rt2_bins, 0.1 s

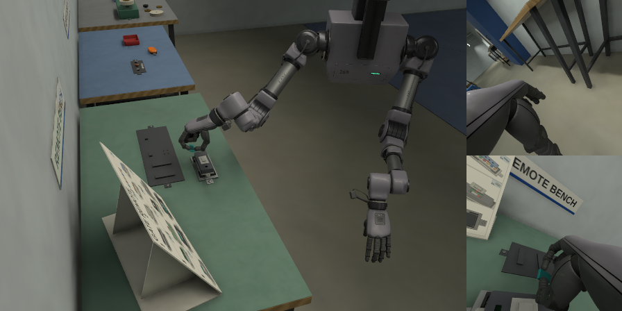R 514 -608 873, 14 -23 -96, 4 -97 24, 6, tips 15 31 108, 22 58 110, 5 45 62, -12 43 55, -28 40 51. L 621 27 595, 0 0 -100, -100 -1 0, 96, tips 15 12 123, 26 -105 124, 5 -106 125, -16 -106 122, -40 -102 103. Base. Camera 1681 -324 1673, -82 -10 -57, -12 99 0

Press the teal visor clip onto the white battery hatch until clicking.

0 133 136 125 135 142 135 255 128 128 128 128 128 128 128 128 128 128 128 128 128 128 128 128 128 128 128 128 128 0 128 128 128 128 128 128 128 128 128 128 128 128 128 128 128 128 128 128
